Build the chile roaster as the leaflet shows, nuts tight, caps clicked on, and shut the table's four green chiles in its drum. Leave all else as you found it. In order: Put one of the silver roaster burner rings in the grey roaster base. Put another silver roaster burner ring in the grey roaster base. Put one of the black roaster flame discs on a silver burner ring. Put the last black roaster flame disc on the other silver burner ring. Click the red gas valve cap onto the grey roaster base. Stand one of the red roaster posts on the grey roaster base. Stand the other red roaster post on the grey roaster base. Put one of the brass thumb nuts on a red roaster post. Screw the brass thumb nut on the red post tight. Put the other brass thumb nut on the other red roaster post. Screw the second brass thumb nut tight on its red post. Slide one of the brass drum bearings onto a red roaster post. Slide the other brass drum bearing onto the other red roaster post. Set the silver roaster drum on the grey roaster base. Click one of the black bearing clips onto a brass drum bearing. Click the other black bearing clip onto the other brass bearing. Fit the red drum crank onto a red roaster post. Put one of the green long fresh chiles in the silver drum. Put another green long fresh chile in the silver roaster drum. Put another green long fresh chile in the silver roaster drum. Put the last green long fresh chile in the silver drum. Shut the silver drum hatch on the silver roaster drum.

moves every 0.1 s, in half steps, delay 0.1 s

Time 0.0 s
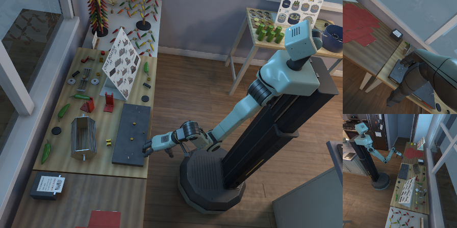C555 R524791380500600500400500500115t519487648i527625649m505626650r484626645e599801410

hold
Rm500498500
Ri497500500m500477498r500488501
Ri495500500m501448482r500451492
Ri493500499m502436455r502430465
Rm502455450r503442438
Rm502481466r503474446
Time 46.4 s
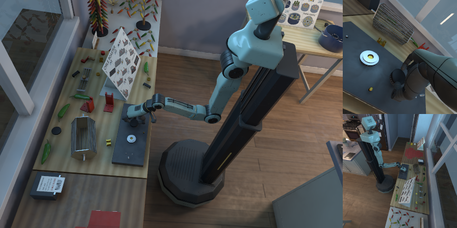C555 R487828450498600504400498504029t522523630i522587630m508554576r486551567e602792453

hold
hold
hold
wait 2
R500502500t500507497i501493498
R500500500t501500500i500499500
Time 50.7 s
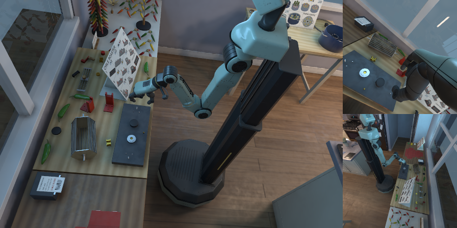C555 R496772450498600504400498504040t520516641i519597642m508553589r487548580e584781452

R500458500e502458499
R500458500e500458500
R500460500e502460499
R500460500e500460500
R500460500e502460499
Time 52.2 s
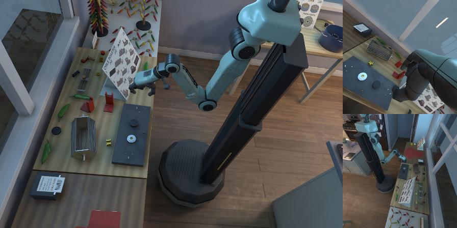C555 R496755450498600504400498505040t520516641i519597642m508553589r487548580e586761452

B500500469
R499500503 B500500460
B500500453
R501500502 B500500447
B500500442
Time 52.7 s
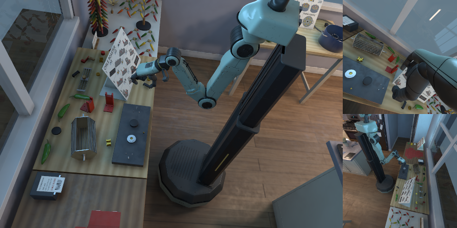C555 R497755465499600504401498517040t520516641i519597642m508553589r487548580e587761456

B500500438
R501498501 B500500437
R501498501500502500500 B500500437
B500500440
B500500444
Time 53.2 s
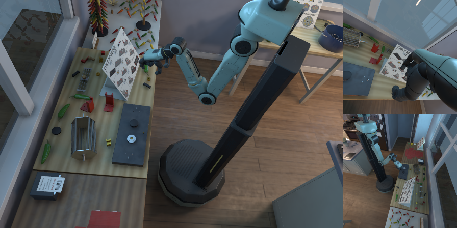C555 R506755496500600504409498542040t520516641i519597642m508553589r487548580e589761463

B500500449
R498500499 B500500456
B500500465
B500500474
B500500484
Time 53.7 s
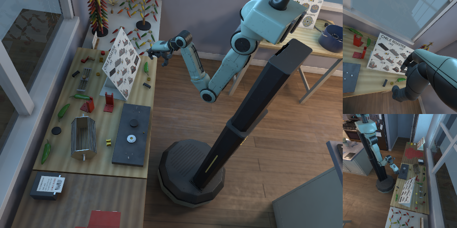C555 R515755514501600504418498557040t520516641i519597642m508553589r487548580e593761468

R499500497500498500500
B504500502
B511500508
B519500512
B526500517
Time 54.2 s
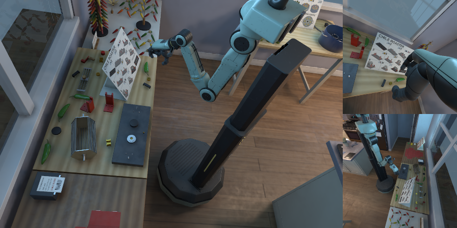C555 R514755516500600504418498556040t520516641i519597642m508553589r487548580e592761470

B533501521
B539501525
B544501526
B549501530
R497500501 B554502534
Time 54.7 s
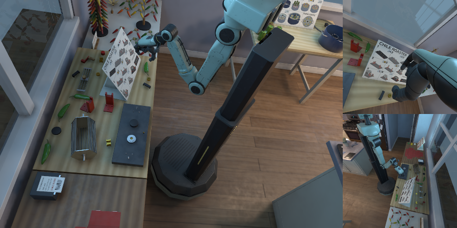C555 R493755520500600504413498549040t520516641i519597642m508553589r487548580e576761481

B558502536
B560502536
R498502499 B562502537
B563502538
B563502539
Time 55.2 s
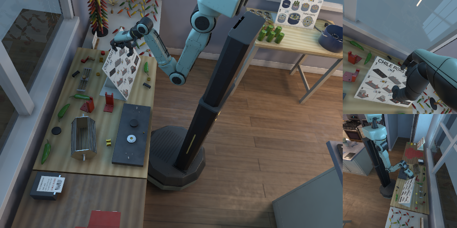C555 R459755524500600504407498536040t520516641i519597642m508553589r487548580e548761496

B562502539
B560502537
B557502535
B554502533
B550502530
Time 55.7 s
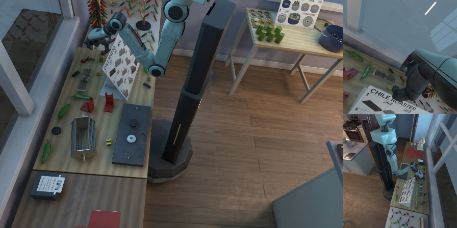C555 R424756522499600504403499522040t520516641i519597642m508553589r487548580e516761507

B545502527
B539501523
B533501519
R503498500 B526501516
B519501511
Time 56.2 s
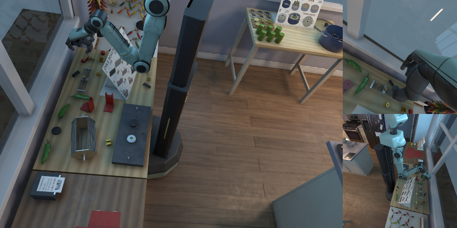C555 R403756518499600504401499514040t520516641i519597642m508553589r487548580e493761512

B512501506
hold
hold
hold
hold
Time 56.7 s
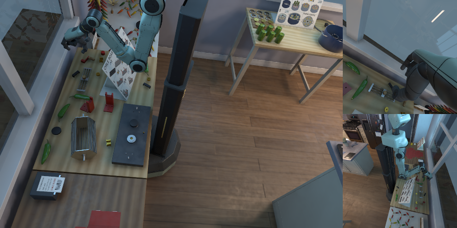C555 R398755518499600504401498512040t520516641i519597642m508553589r487548580e487761513

hold
hold
hold
hold
B500500500
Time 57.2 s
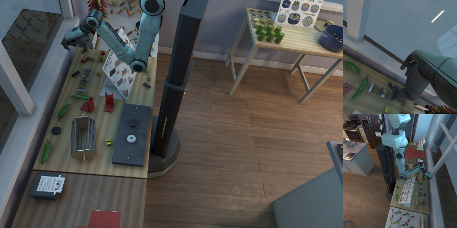C555 R398755517499600504401498511040t520516641i519597642m508553589r487548580e488761513

R500508500e500508500
R500522500e500522500
R500536500e500536500
R500544500e503542501
R500554500e512544500
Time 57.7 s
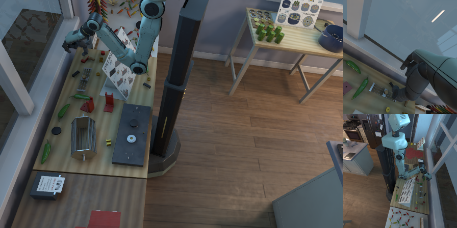C555 R398761517499600504401498511040t520516641i519597642m508553589r487548580e488766513

R500550500e507542500
R500540500e500540500
R500536500e497540499
R498540501e500540500
R500540500e500540500
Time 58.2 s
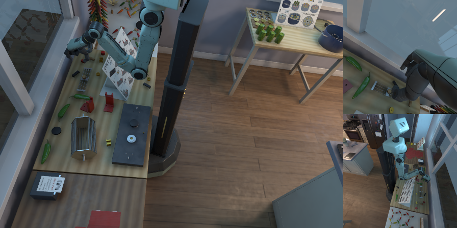C555 R398774517499600504401498511040t520516641i519597642m508553589r487548580e489777513

R500540500e498540501
R500538500e497540499
R500536500e496540501
R500526500e488538500
R500512500e488522500
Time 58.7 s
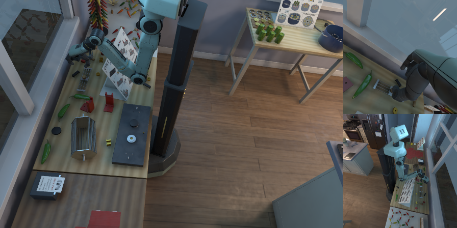C555 R398785517499600504401498511040t520516641i519597642m508553589r487548580e489788513

hold
hold
hold
hold
R495510482500506500500
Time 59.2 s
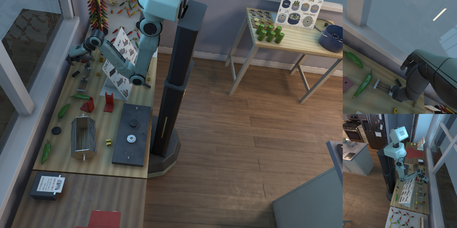C555 R398785517499600504401498511040t520516641i519597642m508553589r487548580e487791513

R488520460499512498500
R484528439499518498500
R479534425497524499500
R475540416497526499500
R474542409497528499500
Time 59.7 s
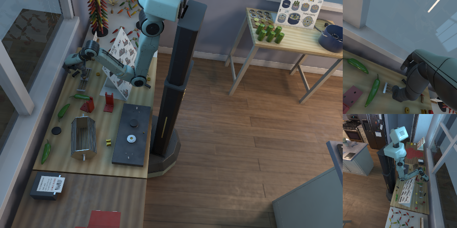C555 R394792503501600502404500527040t520516641i519597642m508553589r487548580e488791511

R475544404498530501500
R473548398498532501500
R473550393497532502500
R474550392497532502500
R480550393497534502500
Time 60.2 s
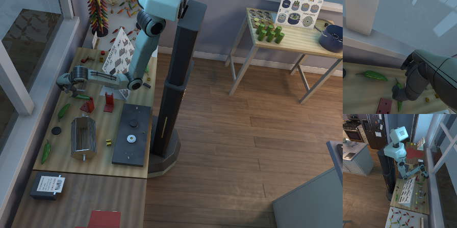C555 R386805475500600501416500555040t520516641i519597642m508553589r487548580e480789501

R481548395497534502500
R481544402498530501500
R479538411498526501500
R478534419497526502500
R477532429498524501500
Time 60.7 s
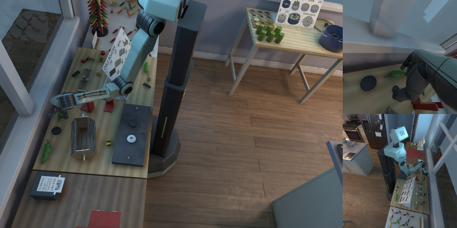C555 R381818448499600501436499577040t520516641i519597642m508553589r487548580e468782484

R476532439498520501500
R476532446497516499500
R482530462499512498500
R489528476499506498500
R495520489
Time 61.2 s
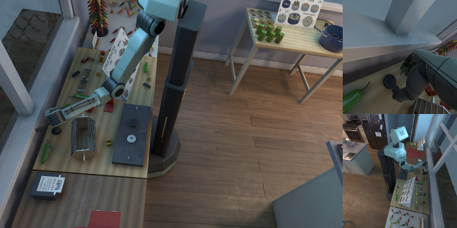C555 R375827433500600501450499586040t520516641i519597642m508553589r487548580e456771469

R499508498
hold
hold
hold
hold
R500500500
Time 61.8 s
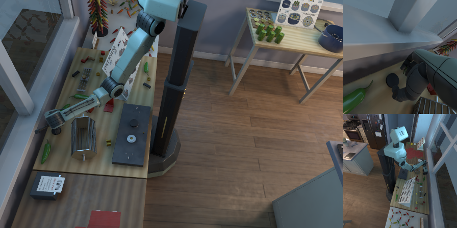C555 R375829432500600500450500586040t520516641i519597642m508553589r487548580e455770468

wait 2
R500516500500502500500t500502498i500499499
R500532500t500505499i501494499m500500499r500500499
R498538501t500501498i500499498m500500501r500501500
R500536500499500498500t500503500i500497500m500500499
R500532500t501508499i501492499m500500497r500500497
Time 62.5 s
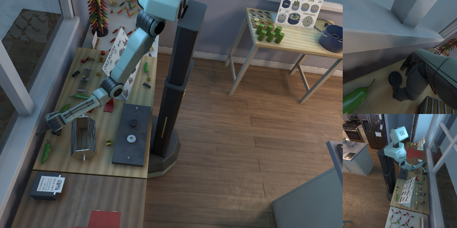C555 R374835433500600500451500587035t520519639i520594640m508553589r487549579e455770468

R500526500t501500500i500500499m500499500r500499500
R500514500t500503499i500497498m500500499r500500499
Rt500499500i500501500m500500497r500501497
Rt500500499i500499500m500500496r500500497
R501508502i500500499m500500496r500500497
